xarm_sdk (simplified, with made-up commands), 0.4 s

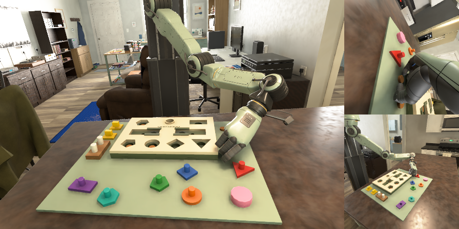R 643 293 12, -18 -44 -88, 88 -47 5, 17, tips 22 31 129, 23 81 131, 8 52 89, -14 48 80. Base. Camera 1224 211 426, -90 -14 -41, -12 99 -7
arm.set_servo_cartesian([643.4, 292.8, 12.0, 176.5, 28.2, 60.3])
arm.set_gripper_position(126)
arm.move_thumb(22.2, 30.6, 128.8)
arm.move_index(23.2, 81.1, 130.6)
arm.move_middle(8.3, 52.4, 89.5)
arm.move_ring(-13.9, 48.5, 79.5)
base.move(0.0, 0.0, 0.0)

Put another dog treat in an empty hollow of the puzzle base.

arm.set_servo_cartesian([643.5, 292.9, 7.9, 176.5, 28.1, 60.3])
arm.set_gripper_position(76)
arm.move_thumb(22.2, 34.3, 128.4)
arm.move_index(24.2, 73.2, 130.6)
arm.move_middle(8.3, 52.5, 89.6)
arm.move_ring(-13.9, 48.5, 79.6)
